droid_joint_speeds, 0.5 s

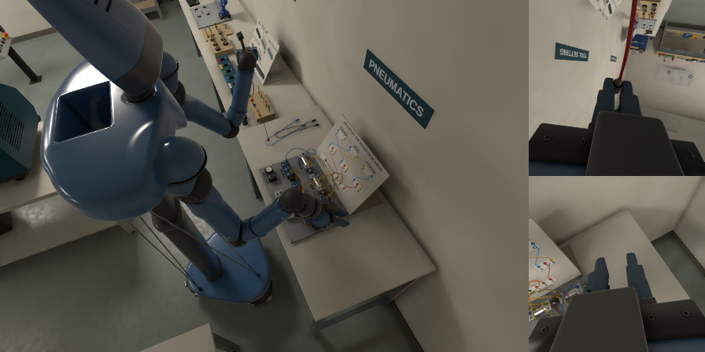R joints 20 5 140 0 -95 0, 504 -372 1217, 72 -26 -65, -34 -94 0, 26. L joints 16 25 133 -54 -98 -161, 459 515 1370, 24 91 -34, -97 25 -1, 11. Torso joints 816. Base. Camera 186 -726 2134, 11 56 -82, 94 -33 -10

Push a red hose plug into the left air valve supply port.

[0.00, 0.00, 0.00, 0.00, 0.00, 0.00, 0.72, 0.06, -0.21, -0.03, 0.07, 0.16, 0.18, 1.00, 0.000, 0.000, 0.000, 0.000]
